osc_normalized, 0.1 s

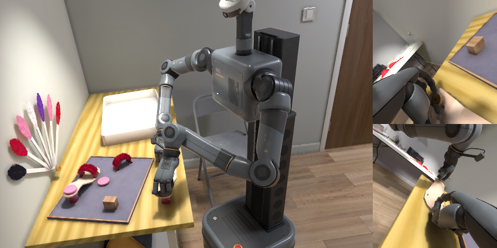R 420 -58 -9, 18 31 -93, 48 80 36, 0, tips 35 77 94, 30 110 120, 6 40 65, -13 38 59. L 506 157 55, 0 1 -100, -71 -70 -1, 17, tips 17 -23 107, 26 -68 108, 6 -44 75, -13 -40 66. Base. Camera 746 965 815, -35 -80 -50, -90 44 -8

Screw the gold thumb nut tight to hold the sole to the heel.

[0.000, 0.000, 0.000, 0.000, 0.000, 0.000, 1.00, 0.000, 0.000, 0.000, 0.000, 0.000, 0.000, 0.000, 0.000, 0.000, 0.000, 0.000, 0.000, -0.004, 0.002, -0.005, 0.000, 0.000, 0.000, 0.83, -0.005, 0.021, 0.006, -0.001, -0.012, 0.010, 0.000, 0.000, 0.000, 0.000, 0.000, 0.000, 0.000, 0.000, 0.000]
